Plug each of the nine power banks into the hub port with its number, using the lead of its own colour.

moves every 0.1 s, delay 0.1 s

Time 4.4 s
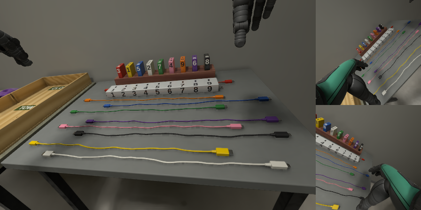C530 R536511326500600501542499591096t515488623i521606624m504606625r487607622l472604602e578498245 L417509322500600501458501409096t515512623i521394624m504394625r487393622l472396602e377530266 E526512

hold
R500497499 L500497499
R499491498e498500503 L499492498e500494500
R499484498501500500500e496498504 L499485497501500500500e499487498
R499478497e495493502 L499479497e498480497
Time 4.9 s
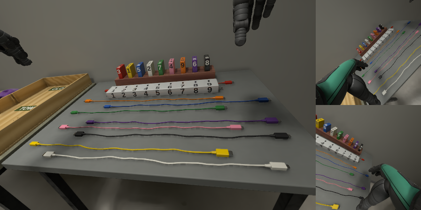C530 R536511326500600501542499591096t515488623i521606624m504606625r487607622l472604602e578500245 L417508323500600501458501409096t515512623i521394624m504394625r487393622l472396602e377531267 E526512

R499475497501500499500e492489502 L499475497501500500500e499477499
R499477499e492487500 L499476498e499476497
R500481500e493486499 L500480500e498477495
R500483500e495486498 L500483500e497479493
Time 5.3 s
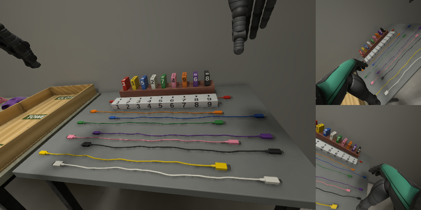C527 R539511330501600502542498591096t515488623i521606624m504606625r487607622l472604602e578507251 L420509327501600502457502410096t515512623i521394624m504394625r487393622l472396602e379533272 E526512

R500483500e495485497 L500483500e497479493
R500483499e495485497 L500482499e497479493
R500481499e494485497 L500482499e497478494
R500481500e494485497 L500481500e497478494
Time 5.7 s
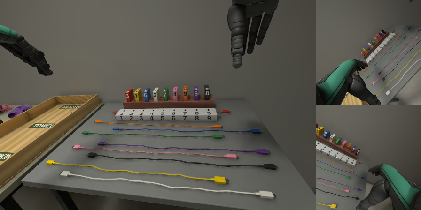C524 R542515335501600502543498590096t515488623i521606624m504606625r487607622l472604602e577511254 L423513333501600502457502410096t515512623i521394624m504394625r487393622l472396602e381533275 E526512

R500482500e494484497 L500482500e497478494
R499482500e494484497 L500482500e497478494
R500482500e494484497 L500481500e497478494
R500482500e494484497 L500481500e497477494
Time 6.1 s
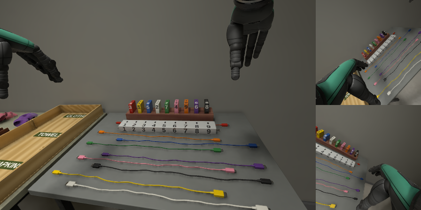C522 R545518340501600502543498590096t515488623i521606624m504606625r487607622l472604602e577515257 L425516338501600502456502410096t515512623i521394624m504394625r487393622l472396602e382535278 E526512

R501481500e493483497 L500480500e498476495
R500482500e493483497 L500481500e498477495
R500481501e493483497 L500481500e498477495
R501482501e493483497 L500481500500499500500e498477495
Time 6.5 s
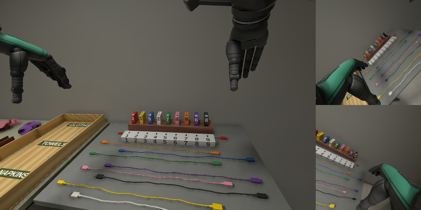C519 R547521345501600502544498590096t515488623i521606624m504606625r487607622l472604602e576518260 L428519343501600502456502410096t515512623i521394624m504394625r487393622l472396602e383536281 E526512

R501481501e492483497 L500480501e498476496
R500481500e492484498 L500481501e498476495
R500481500e491484498 L500480501500500501500e498475495
R501482501499500500500e492484498 L500481500e498475495
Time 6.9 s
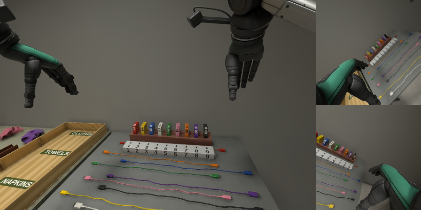C517 R550523349501600502544498590096t515488623i521606624m504606625r487607622l472604602e575523263 L430521348500600502457502410096t515512623i521394624m504394625r487393622l472396602e385538284 E526512

R501485501e493486498 L501484500e497477493
R500491501e494493500 L501490501e497484495
R500497501e496501502 Le498492497
Re497504502
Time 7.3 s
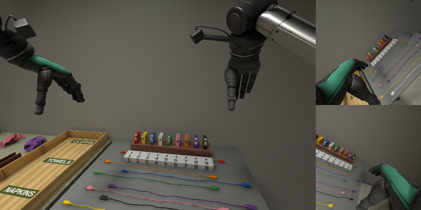C516 R552528353500600501544499590096t515488623i521606624m504606625r487607622l472604602e574526267 L432525352500600502457501410096t515512623i521394624m504394625r487393622l472396602e386538286 E526512

hold
hold
hold
R500498499 L499498499
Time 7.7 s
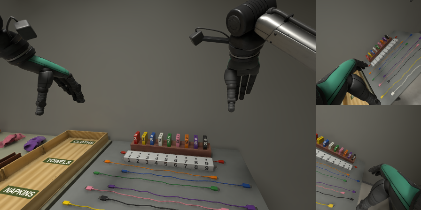C516 R552528353500600501544499590096t515488623i521606624m504606625r487607622l472604602e573527267 L432525352500600502457501410096t515512623i521394624m504394625r487393622l472396602e385538285 E526512

R500499499500500501500 Li499500500m500504500
R500499500 Li498500500m500524497r500516501l500505502
Li496500500m501550480r500543492l502529507
Li495500500m502554456r502562465l506558491
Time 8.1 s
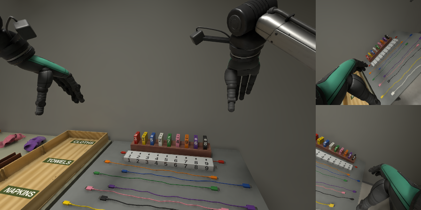C516 R552528353499600501544500590096t515488623i521606624m504606625r487607622l472604602e573527267 L431525352500600502457501410089t515512623i519394624m504422621r487413622l472406606e385538285 E526512

Lm502534457r503547448l507558463
Lm501512474l505532455
Ll501507470
Lm500501495l500500490
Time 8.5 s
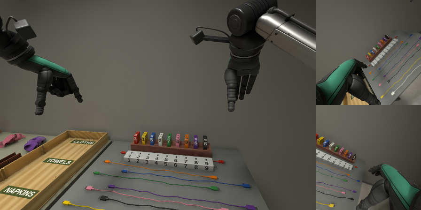C516 R552528353500600501544500590096t515488623i521606624m504606625r487607622l472604602e573527267 L431525352500600502457501410071t515512623i515396624m506456579r490460572l479462568e385538286 E526512

Lr500500495l500500495
Ri499500500m500496500
Ri497500500m500476497r500484501l500495502 Lr500500498l501500498
Ri496500500m501449480r500456492l502471507 Lr500500499l500500499
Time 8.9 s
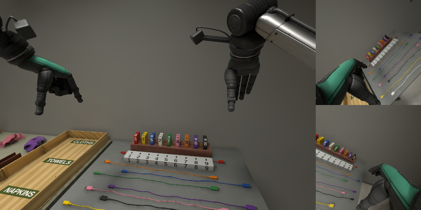C516 R552528353500600501544500590096t515488623i521606624m504603625r487606622l472604602e573527267 L431525352500600502457501410071t515512623i515396624m506456575r490460566l478461561e385538286 E526512

Ri495500500m502445456r502438465l506442491
Rm502466457r503453448l507442463
Rm501488474r502479458l505468455
Rm501498492l501493470
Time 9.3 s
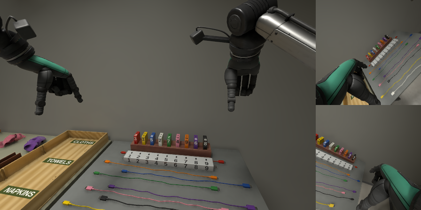C516 R552528353500600501544500590072t515488623i515605624m506544580r490540574l479538573e573527267 L431525352500600502457501410071t515512623i515396624m506456575r490460566l478461560e385538286 E526512

Rm500499495l500501487
Rr500500498
Rr500500498l500501497
Rl500500499
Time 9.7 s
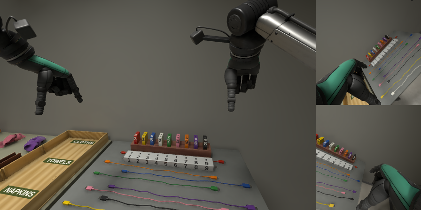C516 R552528353500600501544500590071t515488623i515605624m506543575r490539568l478539560e573527267 L431525352500600502457501410071t515512623i515396624m506456575r490460566l478461560e385538286 E526512

Rr500500498
R501500499t500503501i500492502r500501498 L501501499t500497501i500503501
R504503495501499501500t500508502i500486502 L502506498499501498500t500492501i500508501
R509508488502498502500t500511501i500484501e524512493 L505515496499502495500t500489501i500512501
R517516479503496504500t500512501i500488500 L509528494499504491500t500489501i500509500
R524523470504494505500t500510500i500490500 L512540491499505488500t500488500i500505499
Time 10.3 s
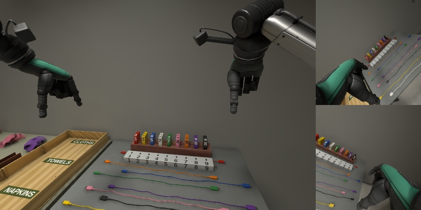C516 R553529351498600502543499590057t515495625i515592626m506543575r490540566l478539560e578530265 L433528351503600501455502410059t515505624i515405627m506456575r490460566l478461560e384539283 E526512

R528526465505494507500t500510500i500488500 L514547489498506486500t500488500i500506499
R529527463505493507500t500510500i500488500 L516549488498507484500t500489500i500509500
R529527463505493507500t500510500i500488500e526525479 L515550489498507484500t500489500i500510500e497543476
R529528463505493507500t500509500i500489500e537538454 L515551490498507484500t500490500i500511500e502549480
